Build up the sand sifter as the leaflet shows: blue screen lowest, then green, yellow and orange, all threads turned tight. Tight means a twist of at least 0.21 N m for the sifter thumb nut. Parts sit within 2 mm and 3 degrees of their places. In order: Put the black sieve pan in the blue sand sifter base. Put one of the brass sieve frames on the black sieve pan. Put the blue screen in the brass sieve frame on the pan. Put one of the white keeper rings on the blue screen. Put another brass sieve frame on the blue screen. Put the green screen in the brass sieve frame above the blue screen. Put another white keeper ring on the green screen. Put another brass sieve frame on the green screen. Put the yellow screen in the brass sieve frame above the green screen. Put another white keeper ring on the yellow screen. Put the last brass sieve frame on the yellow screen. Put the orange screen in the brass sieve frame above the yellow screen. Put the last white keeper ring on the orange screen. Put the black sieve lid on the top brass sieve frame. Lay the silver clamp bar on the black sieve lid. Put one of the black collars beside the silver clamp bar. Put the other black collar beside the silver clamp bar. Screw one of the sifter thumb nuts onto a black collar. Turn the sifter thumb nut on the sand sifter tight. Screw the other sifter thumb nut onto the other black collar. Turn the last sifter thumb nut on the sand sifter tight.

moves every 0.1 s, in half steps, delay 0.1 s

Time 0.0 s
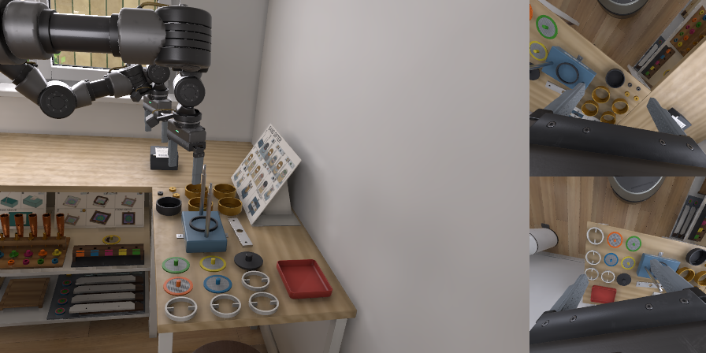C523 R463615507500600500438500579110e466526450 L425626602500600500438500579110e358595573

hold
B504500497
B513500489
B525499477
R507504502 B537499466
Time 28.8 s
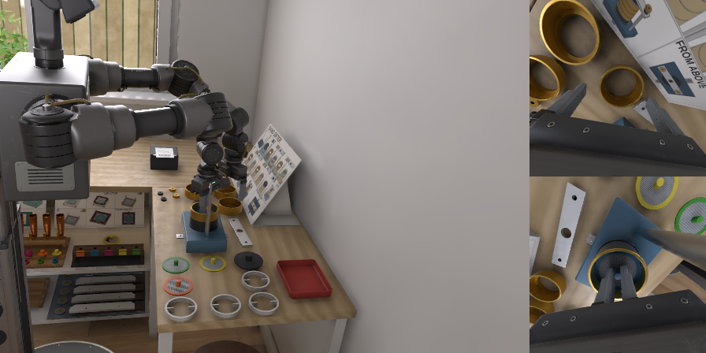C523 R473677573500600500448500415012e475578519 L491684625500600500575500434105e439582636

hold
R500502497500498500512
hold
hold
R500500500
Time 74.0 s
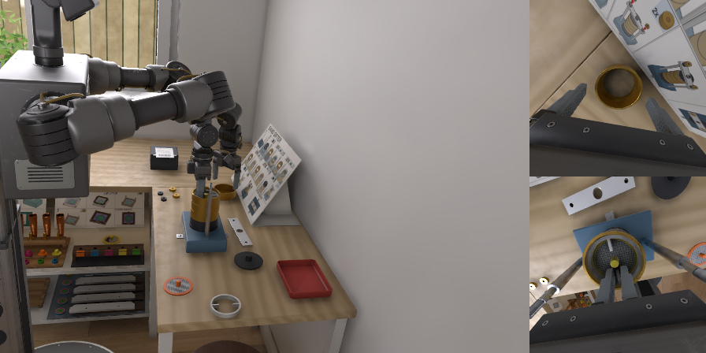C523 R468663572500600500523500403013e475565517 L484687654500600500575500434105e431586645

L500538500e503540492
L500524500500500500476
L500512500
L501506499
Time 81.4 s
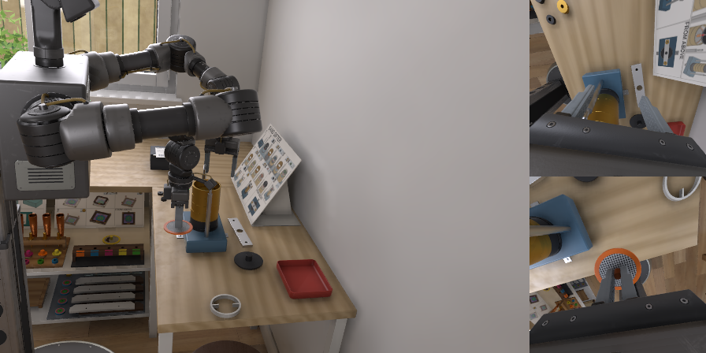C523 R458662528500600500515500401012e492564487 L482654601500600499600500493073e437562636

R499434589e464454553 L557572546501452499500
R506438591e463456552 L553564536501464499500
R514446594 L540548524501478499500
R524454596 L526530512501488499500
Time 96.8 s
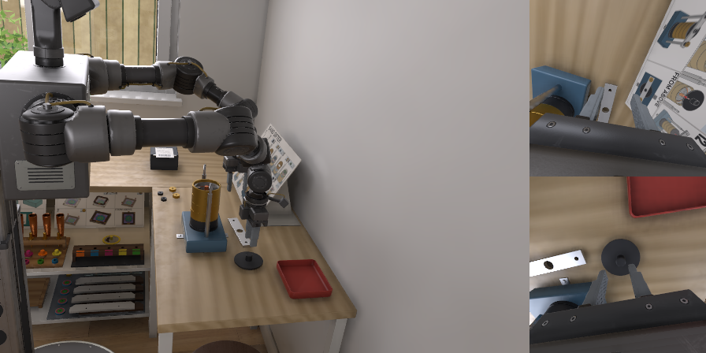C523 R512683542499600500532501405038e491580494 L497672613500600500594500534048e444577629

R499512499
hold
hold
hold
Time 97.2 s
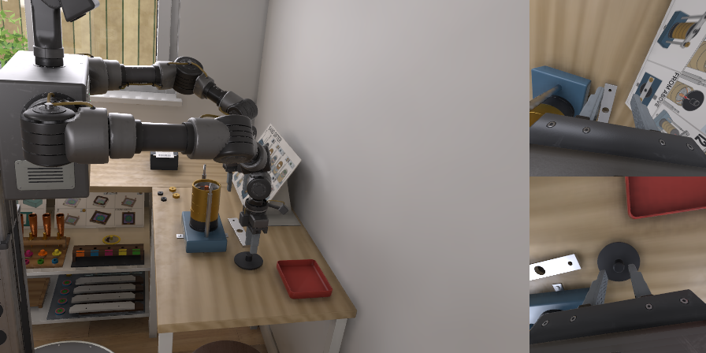C523 R513687541500600500532500405038e491584494 L497672613500600500594500534048e444577629

R500514497
R499528496
R497538497
R499536499
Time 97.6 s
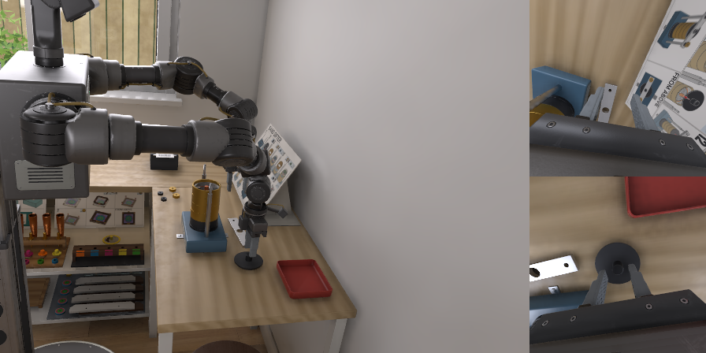C523 R513691541500600500532500405038e491586494 L497672613500600500594500534048e444577629

R497530500
R500518500500498500473
R500510500
hold
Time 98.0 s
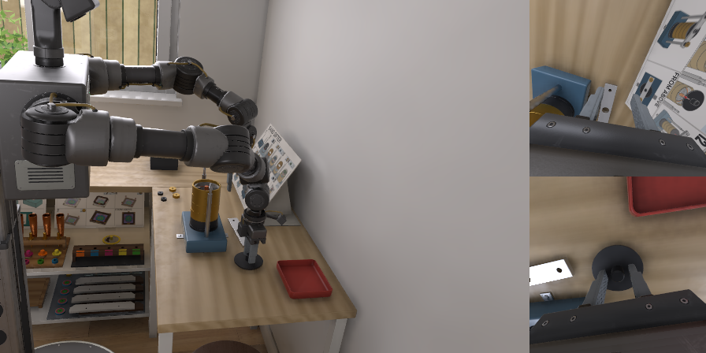C523 R513696541500600500533500406036e490591495 L497672613500600500594500534048e444577629

R500502500
hold
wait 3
R500484500
R500464503
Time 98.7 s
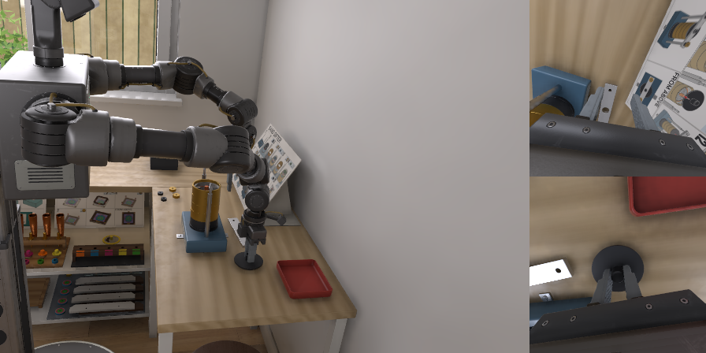C523 R513696541500600500533500406021e490591495 L497672613500600500594500534048e444577629

R499434514
R496412525
R492398536
R489396542
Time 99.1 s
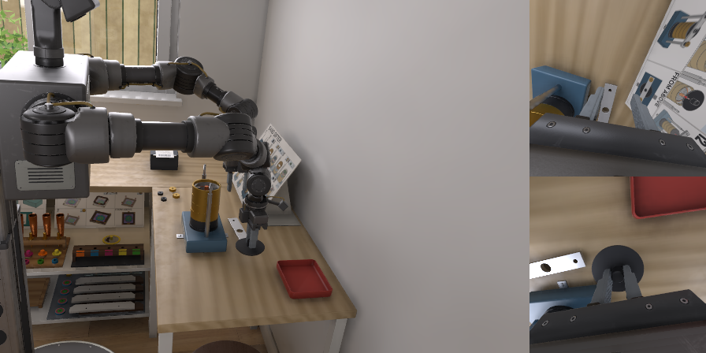C523 R512682544500600500533500406021e491583495 L497672613500600500594500534048e444577629

R484398549
R478400551
R471404552500502500500
R464406553
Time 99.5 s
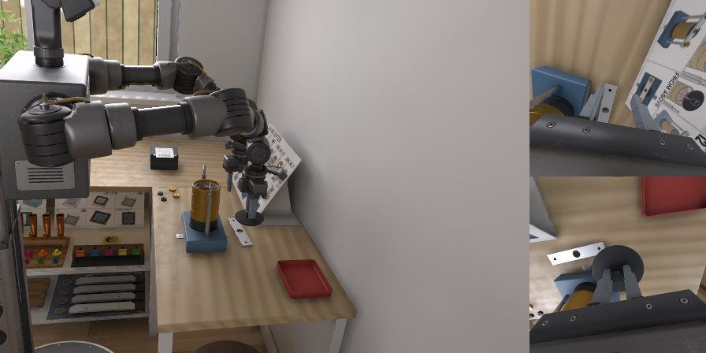C523 R509662554500600500533500406021e487570500 L497672613500600500594500534048e444577629

R454412554
R443418553
R430428551
R419442547e463452530
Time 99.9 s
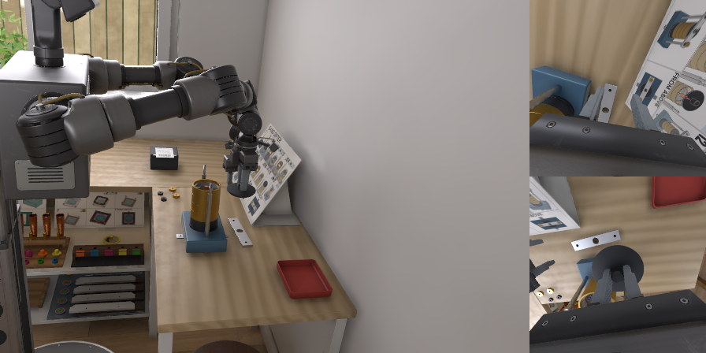C523 R499644564500600500532500405021e481559507 L497672613500600500594500534048e444577629

R405464541e466460528
R399488531
R408516520
R429536510
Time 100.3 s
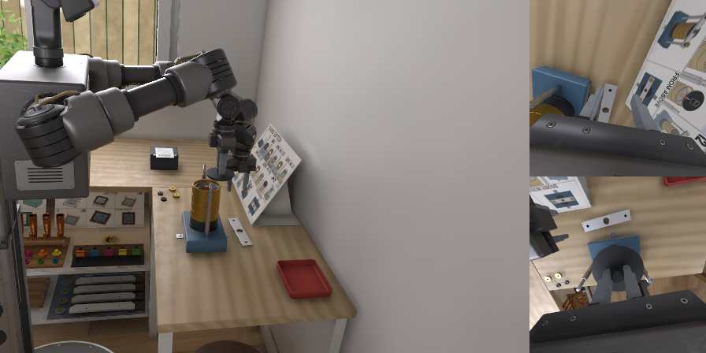C523 R480639572501600500532500405021e475552512 L497672613500600500594500534048e444577629

R459540504
R483532502
R497518500
R499506499
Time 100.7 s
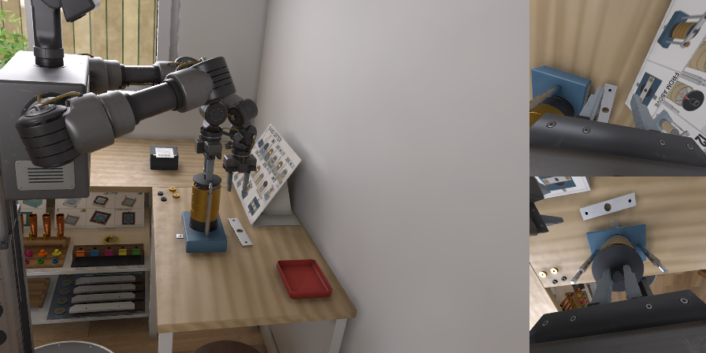C523 R473646573500600500532500405021e475556514 L497672613500600500594500534048e444577629

hold
hold
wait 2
R501502501
R501506501
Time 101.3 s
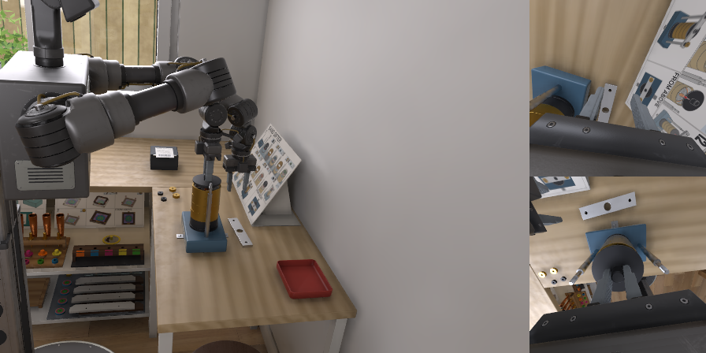C523 R473646573500600500532500405021e475557514 L497672613500600500594500534048e444577629

R500510500
R499512499
R499514499
R500512500
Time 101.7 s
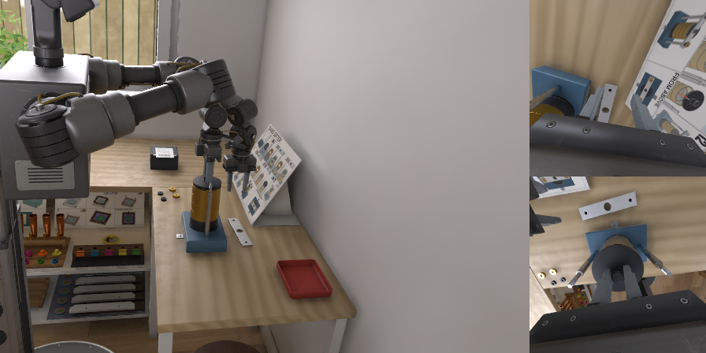C523 R473648573500600500532500405021e475558515 L497672613500600500594500534048e444577629

R500508500
hold
hold
R500500500500500500511
hold
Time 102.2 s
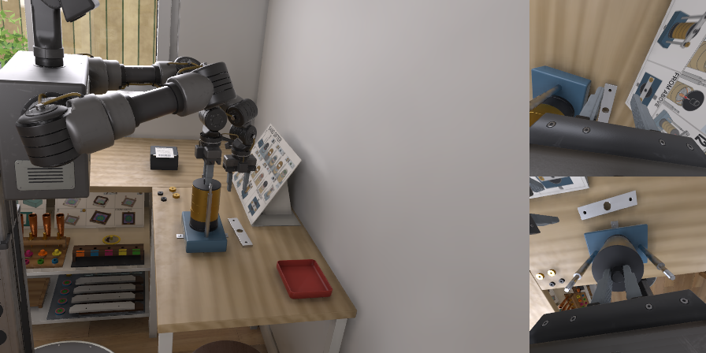C523 R473650573500600500532500405021e475559515 L497672613500600500594500534048e444577629

hold
hold
hold
R499488499
R499470499
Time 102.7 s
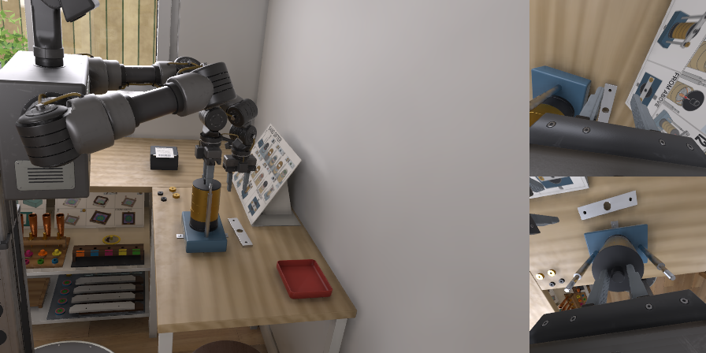C523 R473650573500600500532500405032e475559515 L497672613500600500594500534048e444577629

R499448487
R499434469
R498438438e525446438 L501496489
R497458406e532440416 L504492475
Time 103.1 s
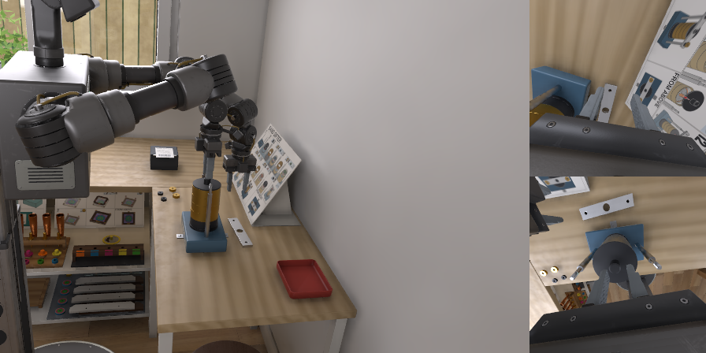C523 R473641571500600500532500405032e476553512 L497672613500600500594500534048e444577629

R496484384e540456400 L512496447
R496502378e543478398 L519506422
R496514378 L523524405
R498522379 L523538405
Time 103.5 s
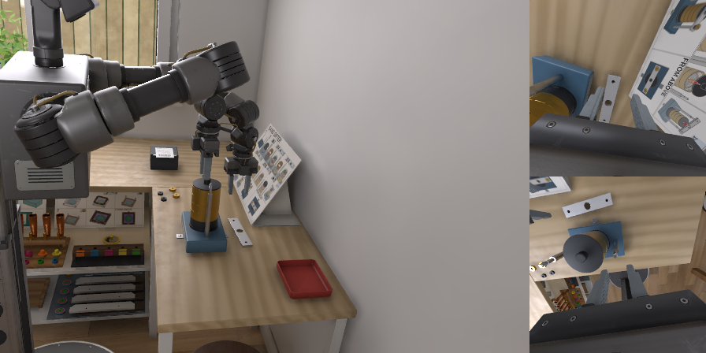C523 R472636550501600500532500405032e483544493 L499672604500600500594500534048e447578624

R497530382 L519552419
R496534384 L514558437
R496538386 L508550461
R496542389e523524411 L504536478499500499500
